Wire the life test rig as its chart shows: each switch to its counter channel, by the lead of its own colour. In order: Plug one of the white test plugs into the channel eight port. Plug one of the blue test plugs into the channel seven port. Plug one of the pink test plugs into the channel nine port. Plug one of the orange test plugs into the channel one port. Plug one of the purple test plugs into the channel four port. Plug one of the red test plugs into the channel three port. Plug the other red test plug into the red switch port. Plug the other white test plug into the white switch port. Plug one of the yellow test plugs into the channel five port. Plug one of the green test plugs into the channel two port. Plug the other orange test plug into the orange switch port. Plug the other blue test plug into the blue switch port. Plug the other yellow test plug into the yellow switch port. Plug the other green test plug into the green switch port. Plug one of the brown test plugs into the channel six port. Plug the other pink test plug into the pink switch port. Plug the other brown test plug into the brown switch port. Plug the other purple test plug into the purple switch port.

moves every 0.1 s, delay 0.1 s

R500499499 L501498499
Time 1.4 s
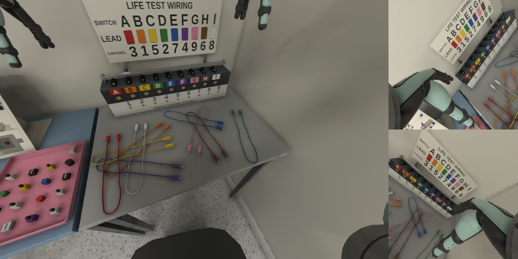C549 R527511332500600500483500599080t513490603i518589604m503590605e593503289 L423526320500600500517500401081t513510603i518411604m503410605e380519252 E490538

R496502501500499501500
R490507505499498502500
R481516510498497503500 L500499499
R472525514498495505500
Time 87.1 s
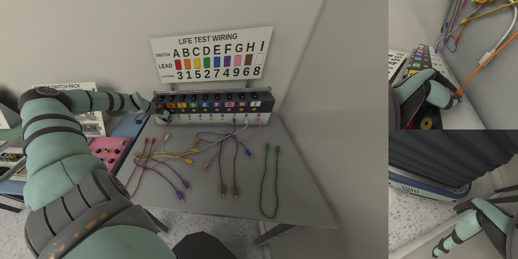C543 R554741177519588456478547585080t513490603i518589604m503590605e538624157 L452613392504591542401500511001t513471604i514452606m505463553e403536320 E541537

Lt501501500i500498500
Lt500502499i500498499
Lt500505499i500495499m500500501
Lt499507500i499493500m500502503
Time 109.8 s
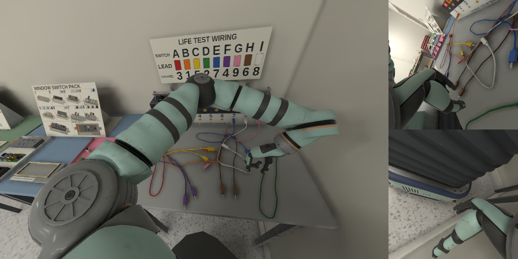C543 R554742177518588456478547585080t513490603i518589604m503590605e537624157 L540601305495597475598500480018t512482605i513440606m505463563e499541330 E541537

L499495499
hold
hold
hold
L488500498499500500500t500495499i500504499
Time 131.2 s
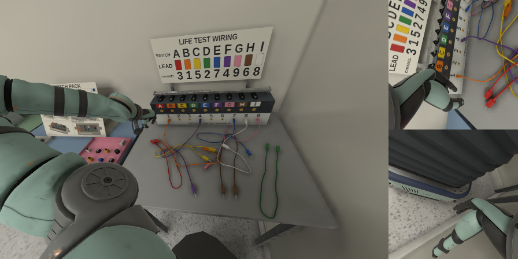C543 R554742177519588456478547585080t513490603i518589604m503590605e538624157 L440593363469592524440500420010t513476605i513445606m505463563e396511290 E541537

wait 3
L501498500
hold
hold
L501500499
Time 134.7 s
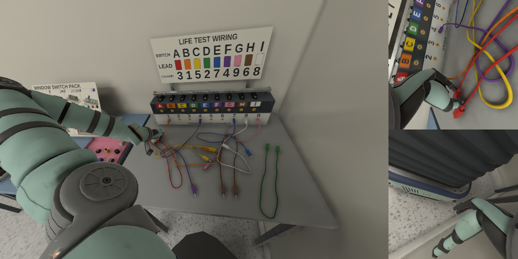C543 R554742177519588456478547585080t513490603i518589604m503590605e538624157 L440622363468592524439500421009t513476604i513445605m505463562e398525309 E541537

Li500504500
Lt499496500i500505500
Lt499497500i500505500
Lt499498500i500502500
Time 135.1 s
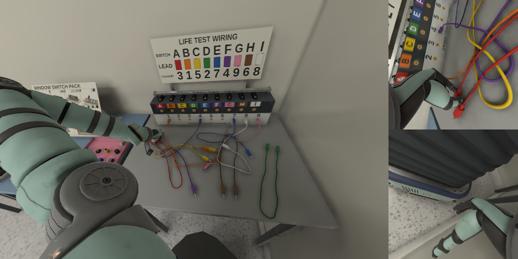C543 R554742177519588456478547585080t513490603i518589604m503590605e538624157 L440622363468592524439500421003t513472604i513449606m505463562e398525309 E541537

Lt501497499i501504498
Lt501493498i501507497m500500498
Lt502490496i502510496m500500497
hold
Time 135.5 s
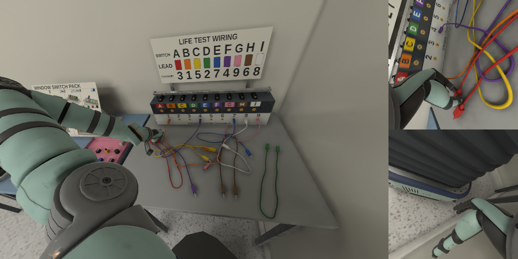C543 R554742177519588456478547585080t513490603i518589604m503590605e538624157 L440622363468592524439500421002t513472604i513451605m505463561e398525309 E541537

Lt501490497m500500497
hold
Lm500500497
L500497499t501488496i502512496
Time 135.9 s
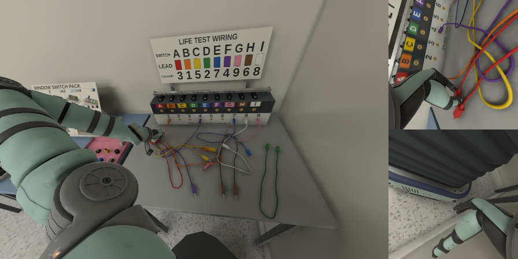C543 R554742177519588456478547585080t513490603i518589604m503590605e538624157 L440622363468592524439500421001t513471604i514451605m505463558e398525309 E541537

L500492499t502483494i503516494m500500497
L501486499i503517493
L504479500500502500500t502483493i501518492m500500498
L508476502501506500500m500500498
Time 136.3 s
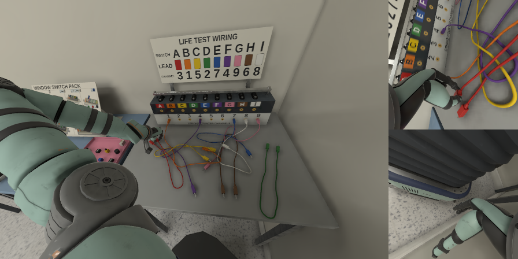C543 R554742177519588456478547585080t513490603i518589604m503590605e538624157 L440618363469592524439500421000t512469604i522453605m505463555e398523307 E541537

L515482504501511501500t506484494i494517492
L520490506501514501500t509485494m500499498
L523495508502516501500
L523496508502517501500t510484494
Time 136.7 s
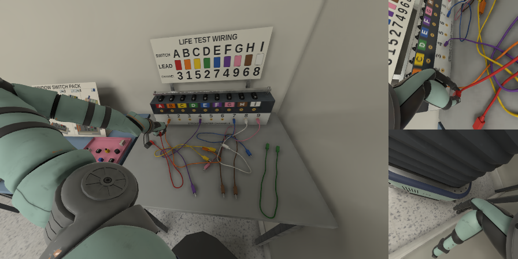C543 R554742177519588456478547585080t513490603i518589604m503590605e538624157 L447612366472591530426500433000t510469603i517452605m505462553e398521305 E541537

L523496507502517501500
L523495507502517500500
L522495507502517500500
L522496507502516501500
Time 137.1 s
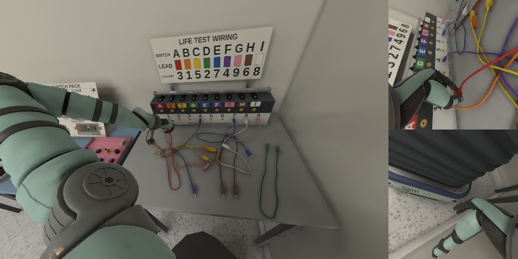C543 R554742177519588456478547585080t513490603i518589604m503590605e538624157 L458611369480590539411500454001t515470604i517452606m505462552e400523309 E541537

L522496507501516501500
L522496507501517500500
L522496507502517500500
L522496508503517500500
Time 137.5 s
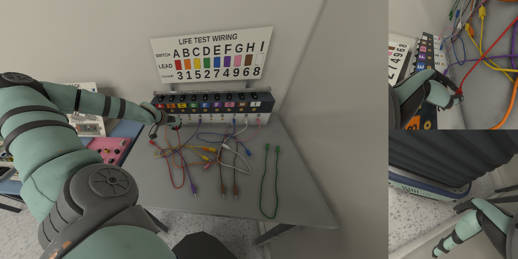C543 R554742177519588456478547585080t513490603i518589604m503590605e538624157 L468610373490589544402500478001t517470604i517452606m505462552e402526314 E541537

L522496508503517500500
L522496508502516500500
L519500510502514500500
L515504511502511499500
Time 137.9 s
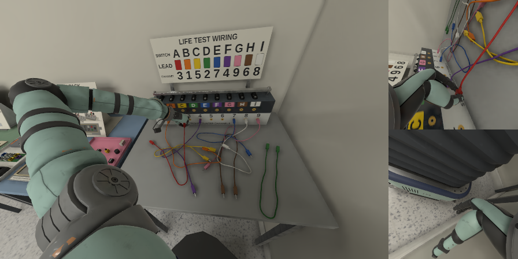C543 R554742177519588456478547585080t513490603i518589604m503590605e538624157 L477609377501588548400500502001t517470604i517452606m505462552e405531319 E541537

L509506510501507499500
L504507507
L502504504
L501501502
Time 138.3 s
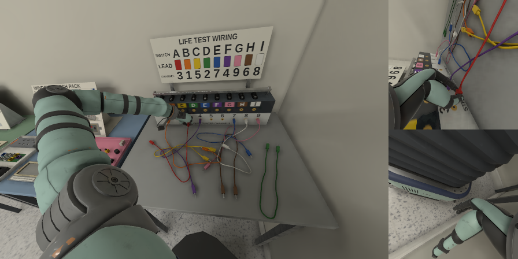C543 R554742177519588456478547585080t513490603i518589604m503590605e538624157 L481613382506587549401501510001t517470604i517452606m505462552e407538324 E541537

hold
L499499499
hold
L500498499
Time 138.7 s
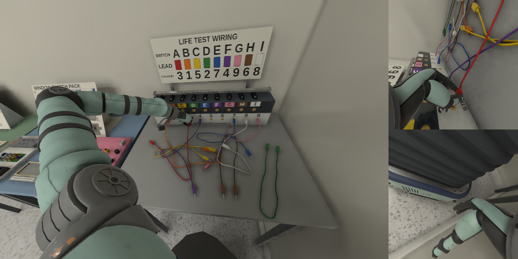C543 R554742177519588456478547585080t513490603i518589604m503590605e538624157 L481614382506587549401501510001t517470604i517452606m505462552e407539324 E541537

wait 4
L500497498
hold
hold
hold
L500498501502503500500
L500498504505506500500
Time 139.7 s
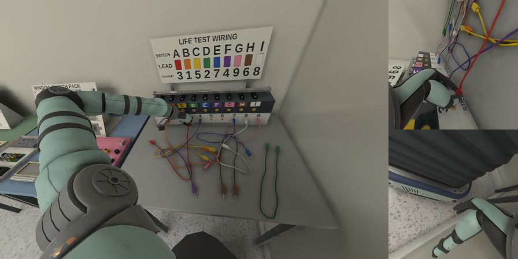C543 R554742177519588456478547585080t513490603i518589604m503590605e538624157 L481613382506587549401501510001t517470604i517452606m505462552e407539324 E541537

L500499503505505500500
L500498502503503500500e501500501
L500498502
L501498503
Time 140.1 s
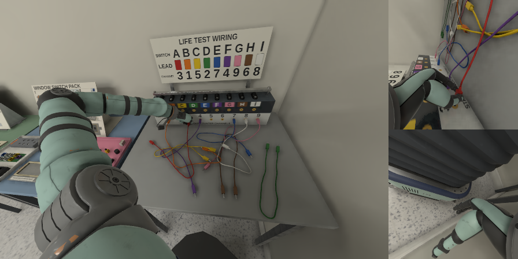C543 R554742177519588456478547585080t513490603i518589604m503590605e538624157 L481614384509584553401500517001t517470604i517452606m505462552e407540325 E541537

L501498502
L500497502
hold
L500498500
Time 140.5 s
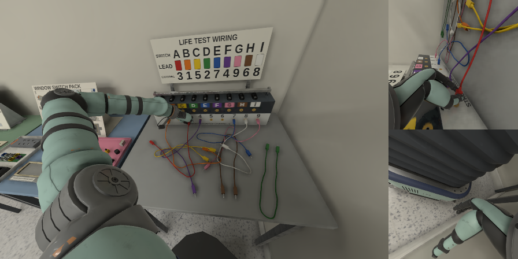C543 R554742177519588456478547585080t513490603i518589604m503590605e538624158 L482614386509584553402500517001t517470604i517452606m505462552e408541326 E541537

hold
hold
L499498500t502479491i501522489
L498498501t503468482i504532479m500500501
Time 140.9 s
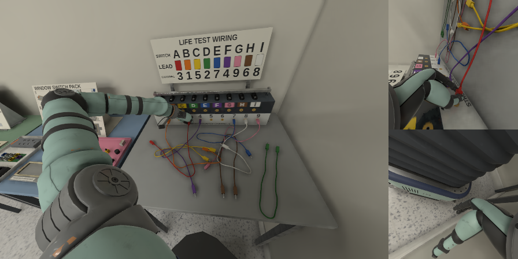C543 R554742177519588456478547585080t513490603i518589604m503590605e538624158 L482614386509584554402500517001t517470604i517452606m505462552e408541326 E541537

L498498504501500501500t504465479i506535476
L498499507t504464478
L498499510
L498500511m500500499
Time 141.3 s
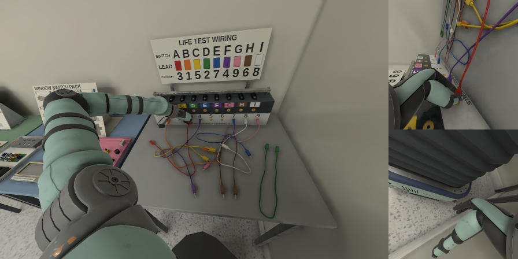C543 R554742178518588456478547585080t513490603i518589604m503590605e538624158 L481614388509584554402499518000t517469604i514452605m505462553e408541327 E541537

L497500512
L497500513
L497501510t501466479
Lt499466479i508536476
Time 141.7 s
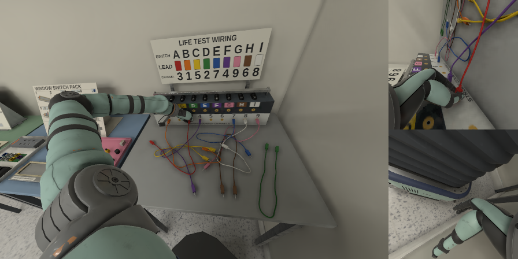C543 R554742178518588456478547585080t513490603i518589604m503590605e538624159 L482614391509584554402499519000t521468603i513451605m505462552e409543328 E541537

L498499504
L500498501
hold
hold
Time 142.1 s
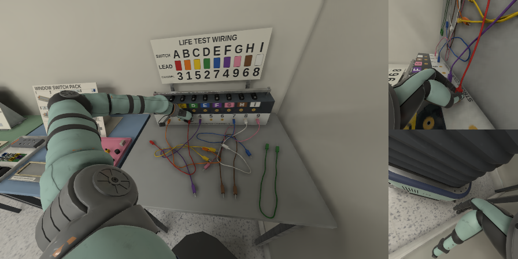C543 R554742177519588456478547585080t513490603i518589604m503590605e538624158 L482614390509584554402499518000t520468603i514451605m505462552e409543327 E541537

hold
L499498499
L499498497500500500500
hold
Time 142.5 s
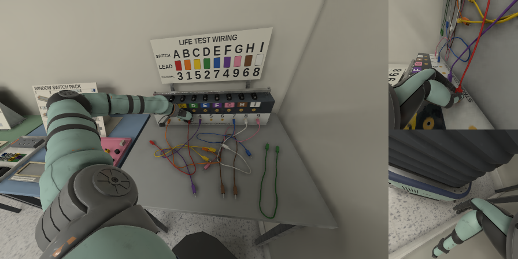C543 R554742177519588456478547585080t513490603i518589604m503590605e538624158 L482614389509584554402499518000t519468603i513451605m505462552e409543327 E541537

L499498498500500501500t500473486i506529484
Lt500490496i502511496
Lt500501500i500499500
Lt500501500i500499500
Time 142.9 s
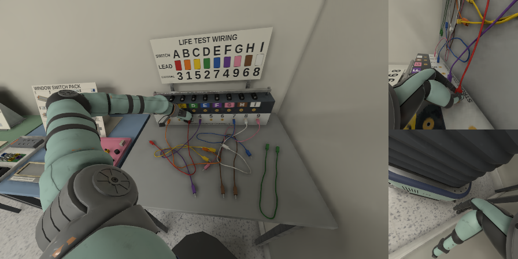C543 R554742177519588456478547585080t513490603i518589604m503590605e538624157 L482614389509584554402498519000t518469604i513450606m505462552e409542327 E541537

Lt500502500i500499500
Lt500502500i500499500
Lt500506500i500496499m500500501
Lt497507500i500494499m500500502
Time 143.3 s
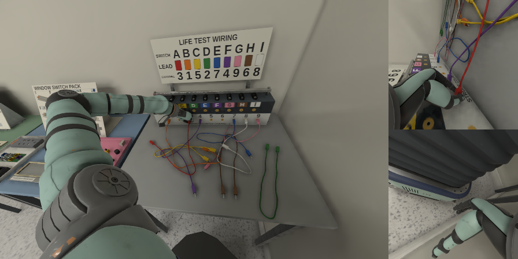C543 R554742177519588456478547585080t513490603i518589604m503590605e538624157 L482614389509584554402498518004t518471604i513447606m505462552e409542326 E541537

Lt496505501i500496500m500500505
Lt496503500m500502507
L500496498t497501500m500501506
L498488493500499500500t498501500i500501500
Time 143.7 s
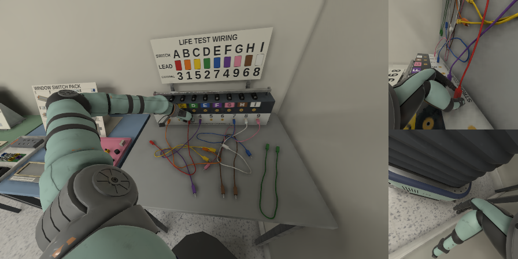C543 R554742177519588456478547585080t513490603i518589604m503590605e538624157 L482614389509584554402498518012t515477604i513442606m505464558e409542327 E541537

L495481487500498500500m500500502
L488484484499493500500m500500502
L480491483498486500500
L476497484497484500500
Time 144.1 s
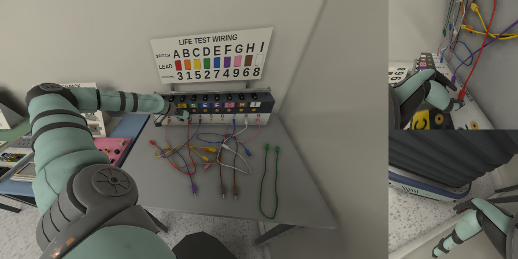C543 R554742177519588456478547585080t513490603i518589604m503590605e538624157 L477608384504584554400498510012t513478604i513443606m505464561e406535323 E541537

L475499485497484500500
L476500485497484500500
L476500485497484499500
L476499486497484499500
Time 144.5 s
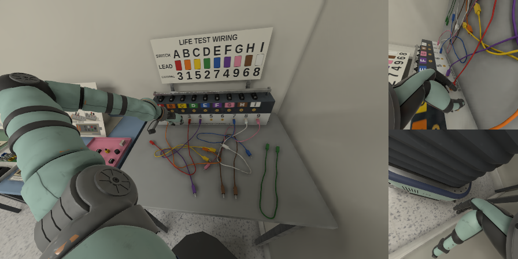C543 R554742177519588456478547585080t513490603i518589604m503590605e538624158 L466609377491587549401498486012t513478604i513443606m505464562e403527316 E541537

L476499486497483499500
L476500486498483499500
L476500486498484499500
L475500486497484499500
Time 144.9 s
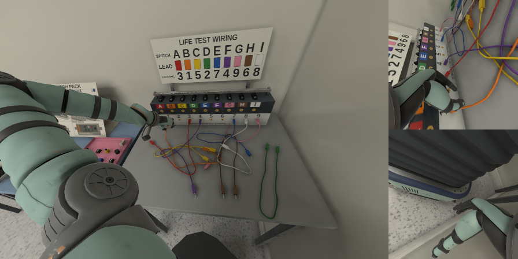C543 R554742177519588456478547585080t513490603i518589604m503590605e538624158 L455609372482588543408499462012t513478604i513443606m505464562e400522309 E541537

L475500486497483499500e491497482
L475500486498483499500
L476500486498484498500
L475500486498484498500
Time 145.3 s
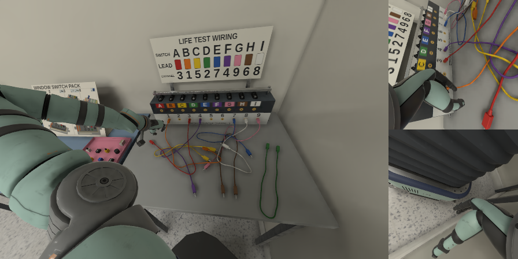C543 R554741177519588456478547585080t513490603i518589604m503590605e538624157 L443609366474590534420500440012t513478604i513443606m505464562e396520301 E541537

L476502487498485498500
L482505490498489499500
L489508494499493500500
L495507497500496500500
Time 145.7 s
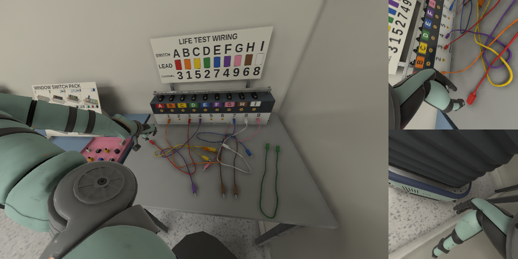C543 R554741177519588456478547585080t513490603i518589604m503590605e538624157 L434612361471592526433500426012t513478604i513443606m505464562e393520296 E541537

L499504499
L501502499
hold
hold
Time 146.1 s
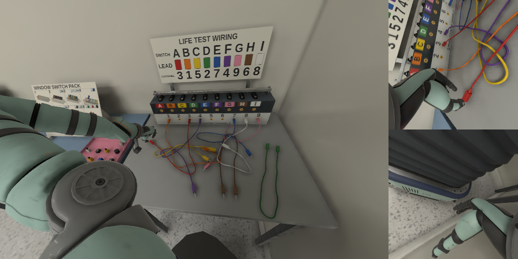C543 R554741177519588456478547585080t513490603i518589604m503590605e538624157 L433614360470592525435500424012t513478604i513443606m505464562e393521296 E541537

L500498499
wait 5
L501498500
hold
hold
hold
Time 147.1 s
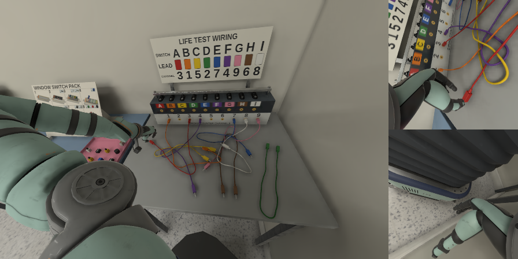C543 R554741177519588456478547585080t513490603i518589604m503590605e538624157 L433614361470592525435500424012t513478604i513443606m505464562e393521296 E541537

L500507500
L499515501
L499515501
L500511500
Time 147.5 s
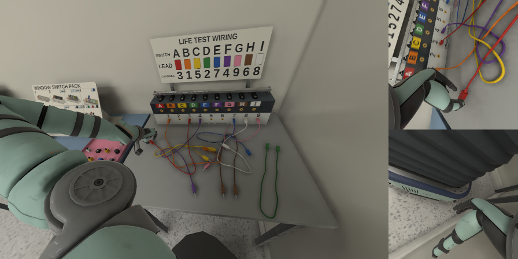C543 R554741177519588456478547585080t513490603i518589604m503590605e538624157 L433618361470592525435500424012t513478604i513443606m505464562e393523299 E541537

L500506499
L501502499
L500500498
hold
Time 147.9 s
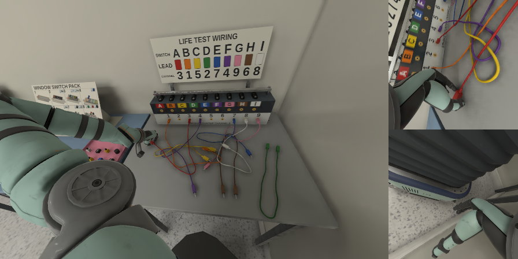C543 R554741177519588456478547585080t513490603i518589604m503590605e538624157 L433622361470592525435500424012t513478604i513443606m505464562e393525301 E541537

hold
Lt500498500i500504500
Lt500495500i500506500
Li500506500
Lt500496500i501507499
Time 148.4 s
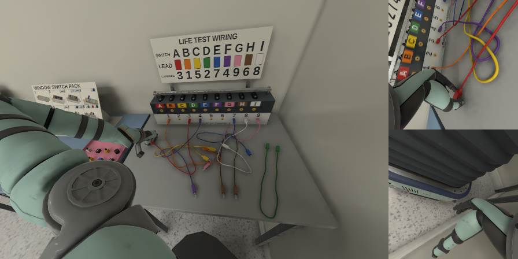C543 R554741177519588456478547585080t513490603i518589604m503590605e538624157 L433622361470592525435500424008t513476604i513446606m505464562e393525301 E541537

Lt500496500i501507499
Li501506500
Lt499500500i500501500
Lt500496498i501504498
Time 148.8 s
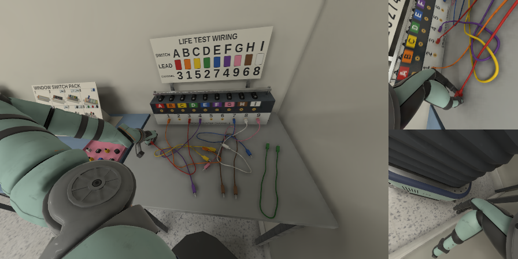C543 R554741177519588456478547585080t513490603i518589604m503590605e538624157 L433621361470592525435500424003t513473605i513451606m505464562e393525301 E541537

Lt501492497i502508496m500500498
Lt501489497i502510496m500500497
Lt501492498i501508498
Lt501494498i501506498m500500497
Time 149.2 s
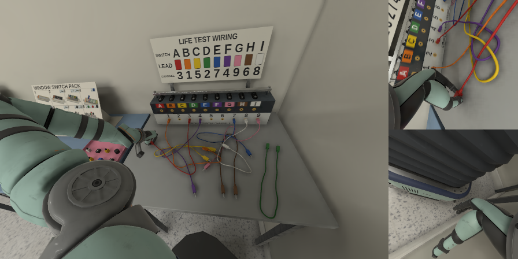C543 R554741177519588456478547585080t513490603i518589604m503590605e538624157 L433622361470592525435500424002t513472604i514452605m505463560e393525301 E541537

Li501505498
Lt500496499i500504499m500500497
Lt500497499i500503499
L501498500t500495499i500505499
